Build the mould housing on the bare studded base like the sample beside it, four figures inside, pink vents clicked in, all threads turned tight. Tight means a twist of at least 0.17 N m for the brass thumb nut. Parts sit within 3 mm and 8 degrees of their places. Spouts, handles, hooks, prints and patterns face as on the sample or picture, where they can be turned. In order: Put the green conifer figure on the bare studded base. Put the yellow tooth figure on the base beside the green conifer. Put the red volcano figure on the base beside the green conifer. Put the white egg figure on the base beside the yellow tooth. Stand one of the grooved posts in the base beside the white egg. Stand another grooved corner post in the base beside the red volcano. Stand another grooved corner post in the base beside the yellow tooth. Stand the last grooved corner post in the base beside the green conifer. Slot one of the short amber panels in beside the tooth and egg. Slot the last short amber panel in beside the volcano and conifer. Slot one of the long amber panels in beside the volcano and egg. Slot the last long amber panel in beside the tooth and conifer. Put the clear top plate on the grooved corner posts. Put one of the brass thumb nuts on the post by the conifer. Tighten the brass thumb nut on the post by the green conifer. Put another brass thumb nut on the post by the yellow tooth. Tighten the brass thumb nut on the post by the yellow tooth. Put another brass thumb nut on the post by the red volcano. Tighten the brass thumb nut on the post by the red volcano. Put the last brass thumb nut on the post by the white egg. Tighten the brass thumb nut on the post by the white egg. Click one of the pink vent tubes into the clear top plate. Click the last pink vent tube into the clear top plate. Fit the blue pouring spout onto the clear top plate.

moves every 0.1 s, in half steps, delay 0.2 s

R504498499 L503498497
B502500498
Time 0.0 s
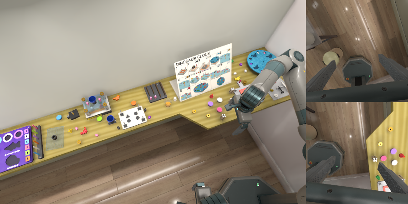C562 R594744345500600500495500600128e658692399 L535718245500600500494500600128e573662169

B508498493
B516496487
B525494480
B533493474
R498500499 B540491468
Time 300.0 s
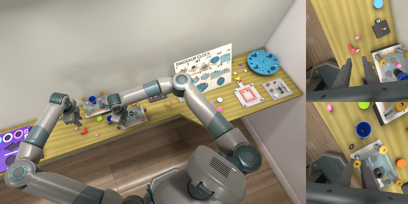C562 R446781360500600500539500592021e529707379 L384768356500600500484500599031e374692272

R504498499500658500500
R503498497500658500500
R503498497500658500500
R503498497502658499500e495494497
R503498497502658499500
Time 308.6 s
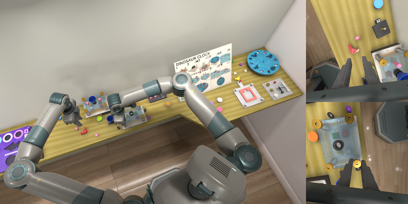C562 R446781360500600500484500401023e529706379 L384768356500600500484500599031e374691272

R504498499502658499500
R504498499502658499500
R503498497502658499500e494492495
R503498497500658500500
R503498497499658498500
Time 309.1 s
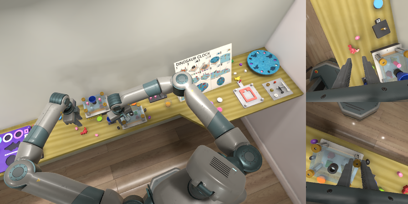C562 R446781360499600500411499455023e529705379 L384768356500600500484500599031e374691272

R503498497499656498500
R503498497500656500500
R503498497500650500500
R503498497500612500500
hold
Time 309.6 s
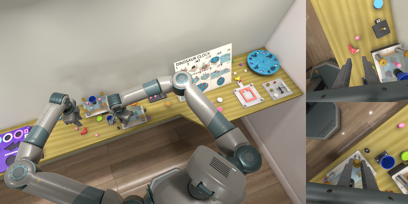C562 R446781360499600500416499554023e529704379 L384768356500600500484500599031e374691272

R503498497500530500500
hold
hold
hold
hold
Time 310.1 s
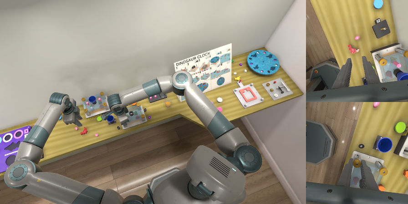C562 R446781360500600500451499587023e529703379 L384768356500600500484500599031e374691272

R501498498500452500510
R501498498499406498509
R502498499499366498500
R502498501500350500500
R504498501500344500500
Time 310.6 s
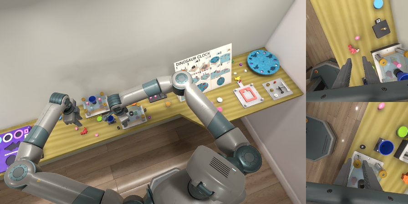C562 R446781360500600500431500572032e528704379 L384768356500600500484500599031e374691271

R504498501500342500500
R504498499500342500500
R502498499500342500500
R501498498500342500500
R502498499500342500500
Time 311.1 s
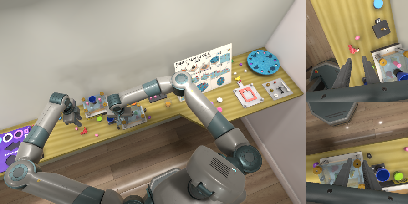C562 R446781360500600500402500478032e529705379 L384768356500600500484500599031e374691272

R504498499500342500500
R504498499500342500500
R504498499500342500500
R502498499500342500500
R502498499500342500500
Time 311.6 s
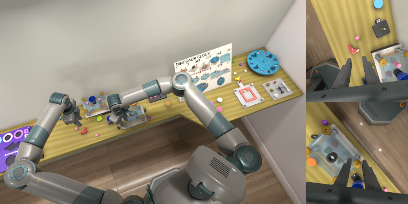C562 R446781360500600500470500405032e529706379 L384768356500600500484500599031e374691272

R502498499500340500500
R502498499500340500500
R504496499500340500500
R503496497499342498500
R503498497499342498500
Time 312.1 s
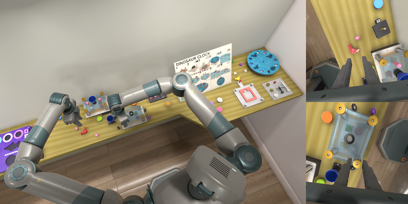C562 R446781360500600501559501419032e529706379 L384768356500600500484500599031e374691272

R501498498499342498500
R502498499500342500500
R502498499500342500500
R504498499500342500500
R504498499500342500500
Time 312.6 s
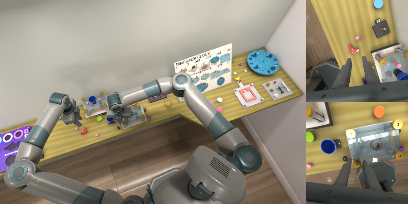C562 R446781360500600500598500521032e529707379 L384768356500600500484500599031e374691272

R504498499500340500500
R504498499500340500500
R502498499500348500500
R502498499500388500500
R502498499500434500500
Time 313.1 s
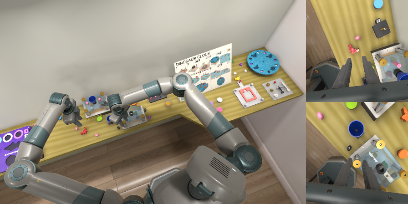C562 R446781360500600500531500595032e529707379 L384768356500600500484500599031e374691272

hold
hold
hold
hold
R504498499500502500468
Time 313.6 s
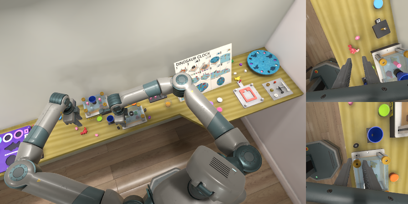C562 R446781360500600500492500600032e529707379 L384768356500600500484500599031e374691272

R504498499500512500500
R504498499500548500500
R504498499500590500500
R504498499500622500500
R503498497500636500500
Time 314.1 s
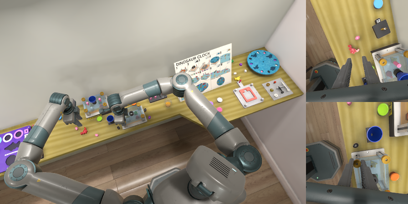C562 R446781360500600500504500600021e529707379 L384768356500600500484500599031e374691272

R503498497500642500500
R503498497500644500500
R503498497500646500500
R503498497500646500500
R503498497500646500500
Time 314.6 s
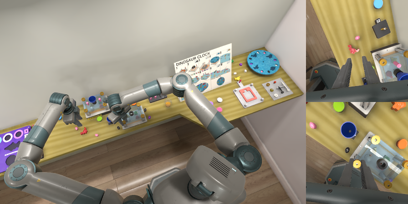C562 R446781360500600500580500559021e529707379 L384768356500600500484500599031e374691272

R503498497500646500500
R503498497500646500500
R503498497500646500500
R503498497500646500500
R503498497500646500500e496496499
